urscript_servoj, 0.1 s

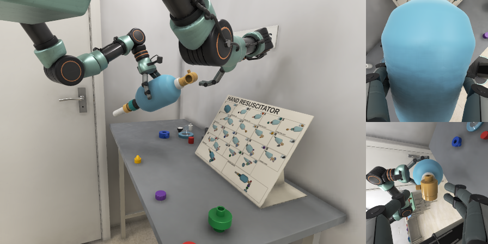R joints 47 -1 54 64 -104 89, 607 -22 362, -16 87 -46, 20 -42 -88, 65, tips 0 -42 146, 12 41 146, -12 40 147. L joints 24 3 94 27 -105 21, 571 163 267, 19 -39 -90, -97 -24 -11, 117, tips 0 67 146, 12 -67 147, -12 -68 147. Torso joints 937. Base. Camera -115 -528 396, 76 60 -25, 63 -78 4
servoj([0.8216, -0.0206, 0.9441, 1.1090, -1.8099, 1.5454]) # right
rq_move(123) # right
set_thumb([0.000, -0.042, 0.146]) # right
set_index([0.012, 0.041, 0.146]) # right
set_middle([-0.012, 0.040, 0.147]) # right
servoj([0.4237, 0.0493, 1.6414, 0.4655, -1.8240, 0.3750]) # left
rq_move(18) # left
set_thumb([0.000, 0.067, 0.146]) # left
set_index([0.012, -0.067, 0.147]) # left
set_middle([-0.012, -0.068, 0.147]) # left
set_torso([0.937])
set_base([0.000, 0.000, 0.0000])

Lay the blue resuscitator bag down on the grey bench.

servoj([0.7907, -0.0001, 1.0092, 1.0809, -1.8097, 1.5373]) # right
set_thumb([0.000, -0.041, 0.146]) # right
set_index([0.012, 0.042, 0.146]) # right
servoj([0.4218, 0.0399, 1.6259, 0.4196, -1.8243, 0.3840]) # left
rq_move(48) # left
set_thumb([0.000, 0.017, 0.146]) # left
set_index([0.012, -0.026, 0.149]) # left
set_middle([-0.012, -0.026, 0.149]) # left
